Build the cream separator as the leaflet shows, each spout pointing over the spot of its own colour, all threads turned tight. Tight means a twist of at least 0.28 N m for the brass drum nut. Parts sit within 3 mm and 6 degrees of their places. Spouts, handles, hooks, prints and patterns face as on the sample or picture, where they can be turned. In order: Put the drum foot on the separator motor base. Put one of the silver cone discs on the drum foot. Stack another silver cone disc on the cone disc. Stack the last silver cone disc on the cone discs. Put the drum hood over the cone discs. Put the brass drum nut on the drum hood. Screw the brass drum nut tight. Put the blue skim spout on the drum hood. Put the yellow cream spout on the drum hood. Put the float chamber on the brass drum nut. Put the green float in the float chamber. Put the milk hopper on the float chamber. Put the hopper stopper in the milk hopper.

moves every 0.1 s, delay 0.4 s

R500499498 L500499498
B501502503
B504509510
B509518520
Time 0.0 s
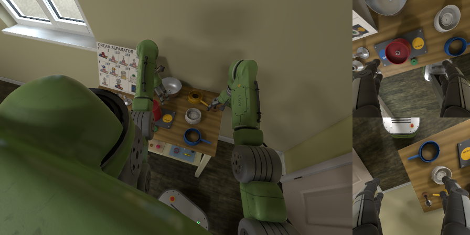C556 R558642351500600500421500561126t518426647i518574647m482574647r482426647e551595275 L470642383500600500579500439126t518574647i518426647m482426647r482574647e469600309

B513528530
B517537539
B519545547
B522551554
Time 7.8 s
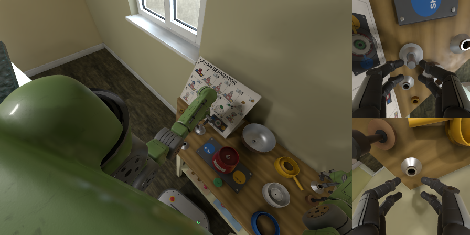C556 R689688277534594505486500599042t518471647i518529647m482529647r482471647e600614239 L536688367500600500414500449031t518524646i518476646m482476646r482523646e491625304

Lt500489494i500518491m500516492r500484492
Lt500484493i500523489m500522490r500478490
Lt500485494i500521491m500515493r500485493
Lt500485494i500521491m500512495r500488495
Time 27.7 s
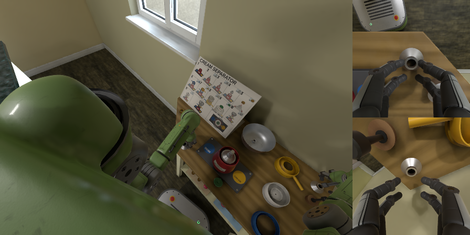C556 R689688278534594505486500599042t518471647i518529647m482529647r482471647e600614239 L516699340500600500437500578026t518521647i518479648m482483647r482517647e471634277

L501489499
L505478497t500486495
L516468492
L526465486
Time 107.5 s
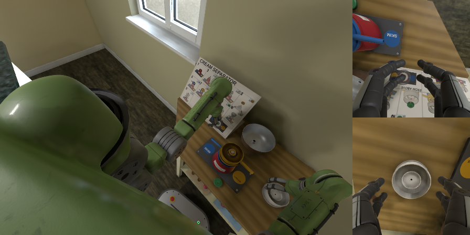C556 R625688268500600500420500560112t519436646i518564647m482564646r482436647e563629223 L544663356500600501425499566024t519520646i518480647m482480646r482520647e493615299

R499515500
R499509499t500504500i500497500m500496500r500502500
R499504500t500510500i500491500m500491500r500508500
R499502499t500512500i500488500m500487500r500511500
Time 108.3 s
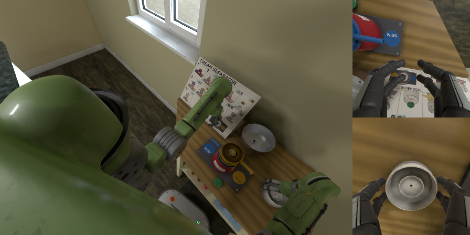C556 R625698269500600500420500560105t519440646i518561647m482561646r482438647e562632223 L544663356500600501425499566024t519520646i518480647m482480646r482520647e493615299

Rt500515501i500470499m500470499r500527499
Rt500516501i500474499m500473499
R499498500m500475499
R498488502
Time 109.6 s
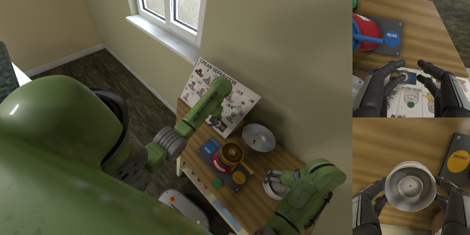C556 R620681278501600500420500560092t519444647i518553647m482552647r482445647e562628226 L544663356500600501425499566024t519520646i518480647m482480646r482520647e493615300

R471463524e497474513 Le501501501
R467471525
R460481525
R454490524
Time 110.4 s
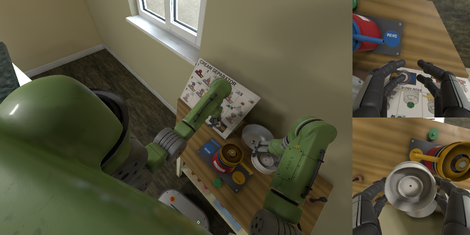C556 R598653300500600500420500560092t519444647i518553647m482552647r482445647e560614236 L544665356499600501425499566024t519520646i518480647m482480646r482520647e493617299

R466503505
R480508502
R492508500
hold
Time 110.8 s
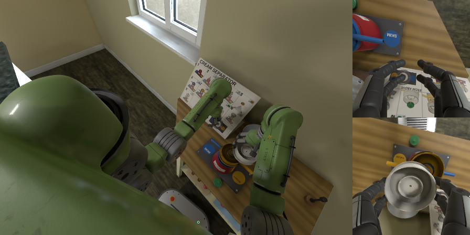C556 R577650308501600500420501560092t519444647i518553647m482552647r482445647e554614239 L544665356500600501425499566024t519520646i518480647m482480646r482520647e493617299

hold
hold
hold
R498503499
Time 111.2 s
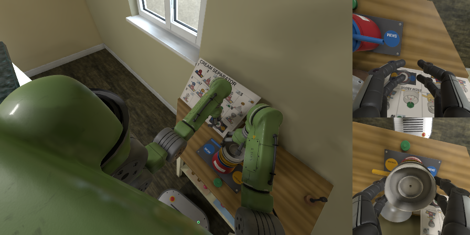C556 R567653310500600500420500560092t519444647i518553647m482552647r482445647e552616239 L544664356500600501425499566024t519520646i518480647m482480646r482520647e493617299

R498507500
R499510500
R500509499e500503500
R500507499t499516501m501475499r501528500e500500499
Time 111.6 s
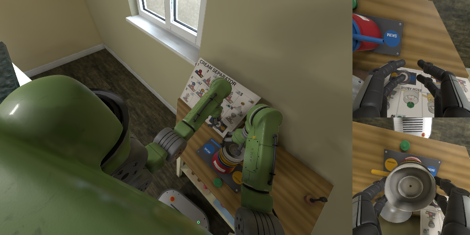C556 R567653310500600500420500560092t519444647i518553647m482552647r482445647e552616239 L544664356500600501425499566024t519520646i518480647m482480646r482520647e493617299

R499505499e500498498 Le501500501
R499503498
hold
R500500499
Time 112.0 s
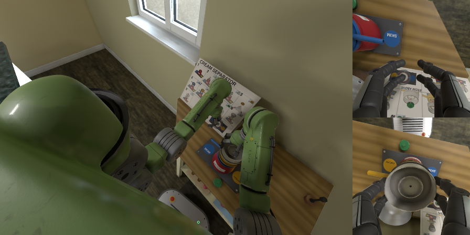C556 R567657310500600500420500560092t519444647i518553647m482552647r482445647e551619238 L544665356500600501425499566024t519520646i518480647m482480646r482520647e493617299

hold
hold
Rt500512501i501481500m501481500r501521500 L497498495500499499500
R499500499t500504501i500494501m500494501r500507501 L494497491
Rt500499500i500501500m500501500r500499500 L491497487501499499500
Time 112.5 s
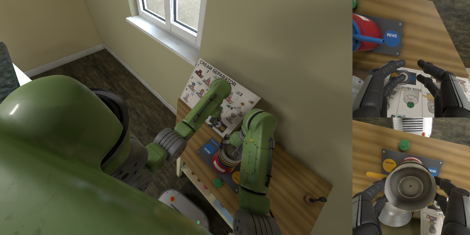C556 R567659310500600500420500560092t519444647i518553647m482552647r482445647e551619238 L544665356500600501425499566024t519520646i518480647m482480646r482520647e493618299

R499499498t500499500i500501500m500501500r500499500 L490496485
Rt500498500i500501500m500501500r500498500 L488496483501499500500
R500498499t500498500i500502500m500502500r500498500 L488495481501499499500
R500497499t500495500i500506500m500507500r500494500 L488495479501499499500
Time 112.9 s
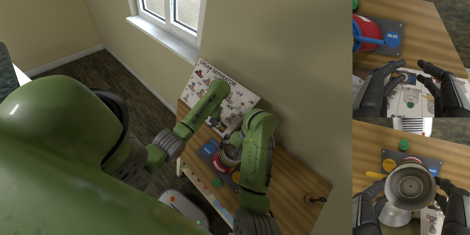C556 R567659310500600500420500560093t519444647i518553647m482553647r482445647e551619238 L543665354500600501425500566024t519520646i518480647m482480646r482520647e492618298

R500496499t500494500i500509500m500510500r500492500 L488495478501498499500
R500493499m500508500r500494500 L488495477501498499500
R500489499r500498500 L489494476501499499500
R501483499 L490494476501499499500
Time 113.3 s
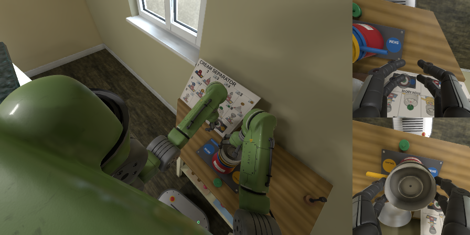C556 R567659310500600500420500560098t519441647i518555647m482555647r482442647e551619238 L539663348502600503424499565024t519520646i518480647m482480646r482520647e487619292

R505480499 L492494476501498499500
R515482500 L493494476501498499500
R526487500r500500499 L495494475501498499500
R536492500500501500500 L496494475501498499500
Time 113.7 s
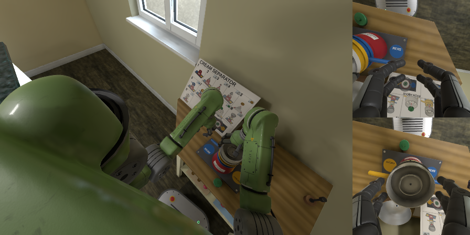C556 R567656310500600500420500560112t519435647i518564647m482564647r482435647e552617238 L534661339504600505423500563024t519520646i518480647m482480646r482520647e480620284

R543496500t500503500i500499500m500498500r500501500 L498494475502499499500
R546498500500501499500t500509500i500493500m500493500r500506500 L499494475502499498500
R546498500500501499500t500512499i500489499m500489499r500512500 L501494474501498498500
R545498500500501499500i500490500m500489500r500512500 L503493474501498499500
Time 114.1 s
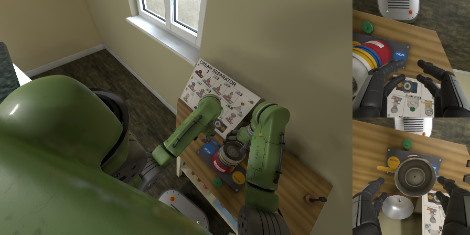C556 R573649310500600500420500560113t519435647i518564647m482564647r482436647e554612240 L532659330505600507421500561024t519520646i518480647m482480646r482520647e474620276

R544498500t500506500i500489500m500489500r500512500 L505493476502498499500
R545499500500501500500t500504500i500488500m500488500r500512500 L507494476502498499500
R545498500501502500500t500504500i500489500m500488500r500512500 L508494476501498498500
R545498500t500506500i500489500m500488500r500512500 L510493477501498498500e498500501
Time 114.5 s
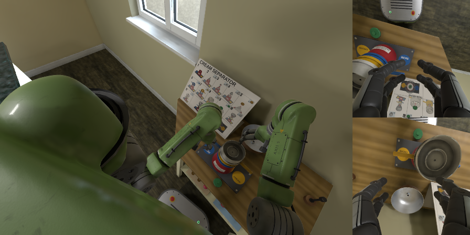C556 R591648311500600500421500561099t519443647i518558647m482558647r482441647e561610244 L531656320507599510419500559024t519520646i518480647m482480646r482520647e467619271

R543498499t500508500i500488500m500488500r500512500 L512493478e502503503
R539499499500501499500t500509500i500488500m500488500r500512500 L513494479501499499500
R533500500t500509500i500488500m500488500r500512500 L514494480502498499500
R522504500t500510500i500494500m500495500r500505500 L515494480502498499500
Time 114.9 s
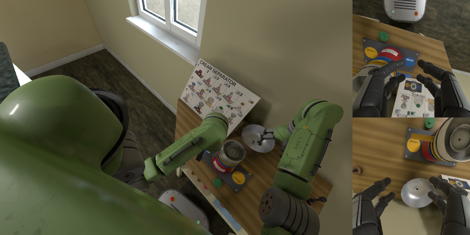C556 R609648311499600499422500563078t519450647i518545647m482544647r482456647e570607249 L534654310509599513418500557024t519520646i518480647m482480646r482520647e464618269

R511508499t500512500i500494500m500495500r500505500e504490499 L516495481501498498500e511501503
R503507499t500512500i500496500m500497500r500503500e499491497 L517496482501499498500
Rt500502500i500494499m500493499r500506499e499496499 L516498483501499499500
Rt500506498i500485496m500486496r500515496 L513502487501499499500
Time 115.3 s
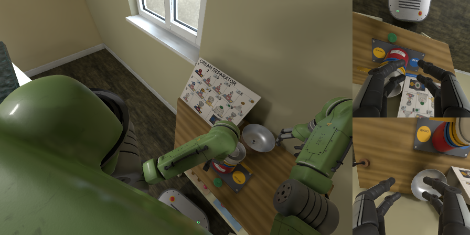C556 R626647311499600499423500564055t519460647i518532647m482530647r482469647e579603253 L539650302510598516416500555024t519520646i518480647m482480646r482520647e464616270

Rt500502500i500498500m500498500r500502500 L510504491
Rt500509498i500492498m500493498r500507498 L506510494
Rt500501501i500507502m500507502r500493502 L505514495
L504519496501500500500
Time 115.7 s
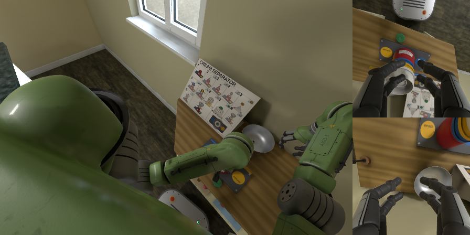C556 R629651311500600500423500564038t519472647i518526647m482526647r482474647e580603253 L546650295511598518415500553024t519520646i518480647m482480646r482520647e469618271

L504522496
L504524496
L504524496500499499500
L504524496
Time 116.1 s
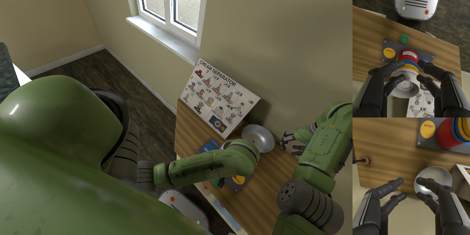C556 R629651311500600500423500564025t519477646i518518645m482518645r482482645e580603253 L550653292512598519415500552024t519520646i518480647m482480646r482520647e470619272

L504523496
L504524495501500499500
L505524495
L505524496
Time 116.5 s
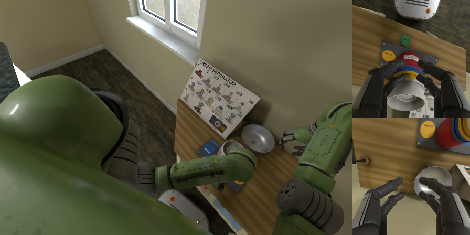C556 R629651311500600500423500564033t519476647i518524647m482524647r482476647e580603253 L552663290512597519415500552024t519520646i518480647m482480646r482520647e471623271

L505523496
L504522496
L504520496500500499500
L503519497
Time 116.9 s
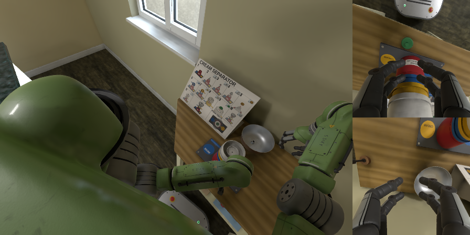C556 R629651311500600500423500564033t519476647i518524647m482524647r482476647e580603253 L554674289512597520414500551024t519520646i518480647m482480646r482520647e471627271

L503517497
L501514498
L500513499
L501510499501499499500
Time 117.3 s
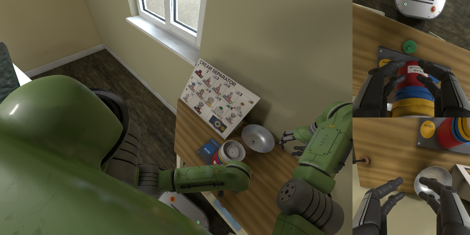C556 R629651311500600500423500564033t519476647i518524647m482524647r482476647e580603253 L556683287512597521414500551024t519520646i518480647m482480646r482520647e472629271

L500508499
L499504499500500500500
hold
hold
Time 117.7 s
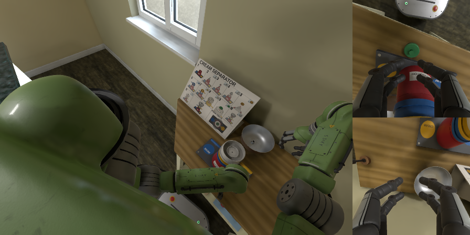C556 R629651311500600500423500564033t519476647i518524647m482524647r482476647e580603253 L557689287513597520414500551024t519520646i518480647m482480646r482520647e472631271

hold
hold
hold
hold
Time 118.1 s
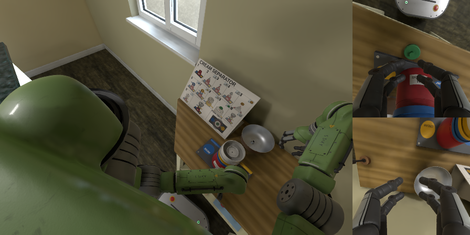C556 R629651311500600500423500564033t519476647i518524647m482524647r482476647e580603253 L558692287513597521414500551024t519520647i518480647m482480646r482520647e473631271

hold
L499506500
L499513500
L499517500
L500516499
L499513499
L499508499t500497500i500503500m500502500r500497500
L499504499t500495500i500505500m500505500r500495500
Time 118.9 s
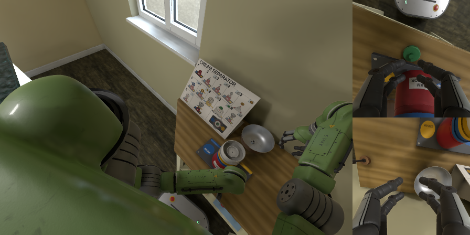C556 R629651311500600500423500564033t519476647i518524647m482524647r482476647e580603253 L558695287512597521414500551024t519520646i518480647m482480646r482520647e473632271

L499502500i500505500
L499501500t500495500i500505500m500505500r500495500
L499501500t500495500i500505500m500505500r500495500
R499499500 Lt499500500i500505500m500505500r500495500
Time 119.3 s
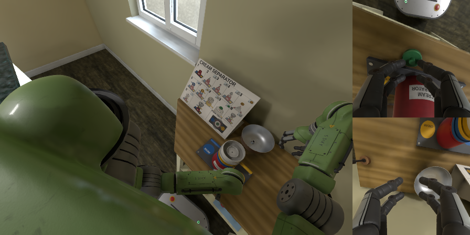C556 R629651311500600500423500564033t519476647i518524647m482524647r482476647e580603253 L558700287512597521414500551022t519519647i518481647m482480646r482519647e473633271

Lt500501500i500505500m500505500r500495500
Li500499500m500505500r500495500
Li500499500m500505500r500495500
Lm500505500r500495500
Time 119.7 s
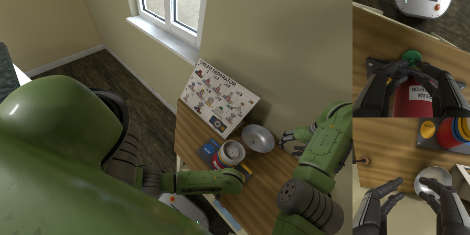C556 R629651311500600500423500564033t519476647i518524647m482524647r482476647e580603253 L558700287513597521414500551011t519513647i518487647m482486647r482513647e473633271

L499500500t500499500i500501500m500501500r500499500
L499499499t500495498i500508497m500506497r500494497
Lt500491496i500514494m500512493r500488493
Lt500488495i500517492m500515492r500485492
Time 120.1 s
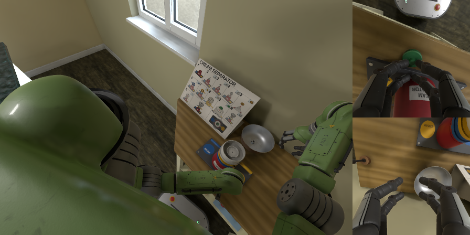C556 R629651311500600500423500564033t519476647i518524647m482524647r482476647e580603253 L558700287513597521414500551011t519515647i518488646m482492647r482508647e473633271

L499499500t500493497i500511495m500509495r500490495
Lt500496499i500506498m500505498r500495498
hold
Lm500505498
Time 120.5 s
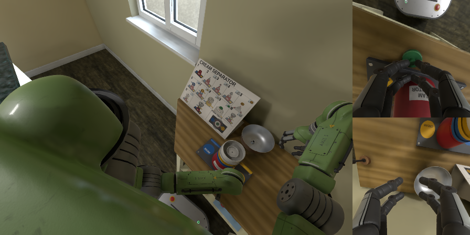C556 R629651311500600500423500564033t519476647i518524647m482524647r482476647e580603253 L558700287513597521414500551008t519514646i518489646m482494645r482505646e473633271

L499497500
L499487500
L498473501
L496459503
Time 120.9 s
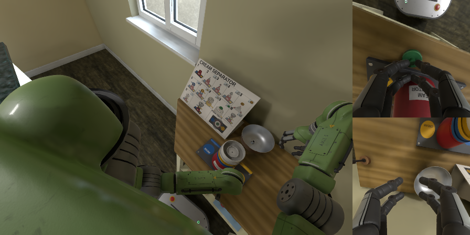C556 R629651311500600500423500564033t519476647i518524647m482524647r482476647e580603253 L558700287513597521414500551009t519514646i518489646m482494646r482506646e473633271

L493450506t500495498i500507497m500506497r500494497
L492445507500501500500t500493497i500509496m500508496r500492496
L492443507t500492497i500511496m500510496r500491496
L492442507t500491497i500512495m500511495r500489495
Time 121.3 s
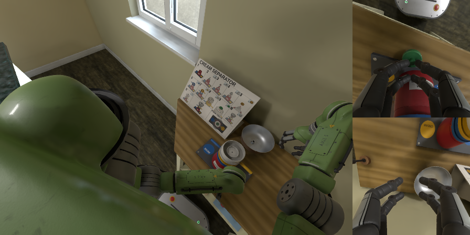C556 R629651311500600500423500564033t519476647i518524647m482524647r482476647e580603253 L557693287513597521414500551009t519514646i518489646m482493646r482506646e472632271

R499499499 L492444507t500490496i500514494m500512494r500488494
L492450508500501501500t500489495i500516493m500514493r500486493
L490457512500502501500
L483469523500503501500
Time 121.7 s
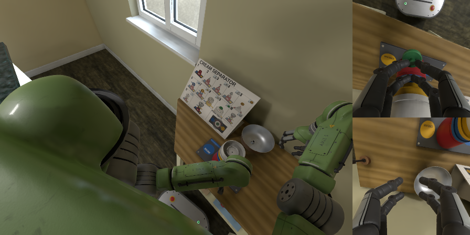C556 R629651311500600500423500564033t519476647i518524647m482524647r482476647e580603253 L555671290514597521415501552008t519514646i518489646m482494645r482506646e471627271

L479478535501505500500t500490496
L485484540501506500500
L500485537500507500500
L521489528500507501500
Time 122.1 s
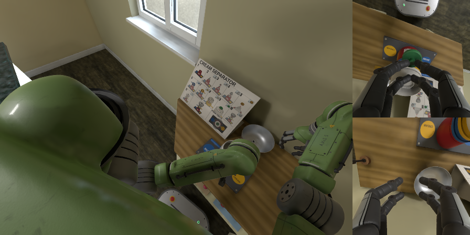C556 R629651311500600500423500564033t519476647i518524647m482524647r482476647e580603253 L551651294514597520416501554008t519513646i518489646m482494645r482505645e471619272

L538493519501507501500t500493497i500511496m500509496r500491496
L548495509501506500500t500492497i500512495m500510495r500489495
L547497502501505499500t500491496i500514494m500512494r500488494e541497512
L535503498501503499500t500490496i500516493m500514493r500486493e528502508
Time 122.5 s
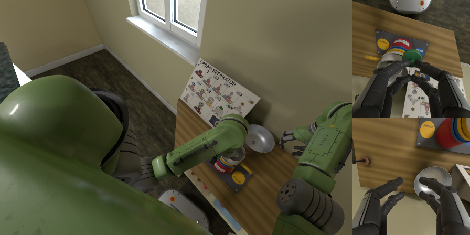C556 R629651311500600500423500564033t519476647i518525647m482524647r482476647e581603253 L548645310516597518421501561008t519513646i518489646m482494645r482505645e472617273

Re501501501 L521509497501502499500e517506504
L509507497
Lt500492497i500513495m500511495r500489495
Lt500495498i500508497m500506497r500494497
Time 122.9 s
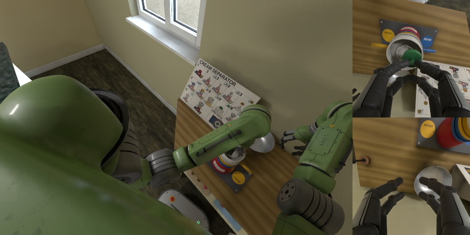C556 R629650311500600500423500564033t519476647i518525647m482524647r482476647e580603253 L564643314516597518426500567008t519513646i518489646m482494645r482505645e488614278

Lt500496498i500506497m500505498r500495498
L499500499
hold
hold
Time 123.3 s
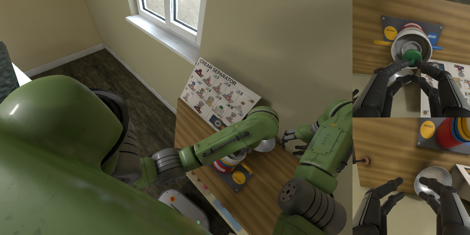C556 R629649311500600500423500564033t519476647i518525647m482524647r482476647e580601253 L570644313517597518427500568008t519513646i518489646m482494645r482505645e492614279

hold
hold
L498499500
hold
hold
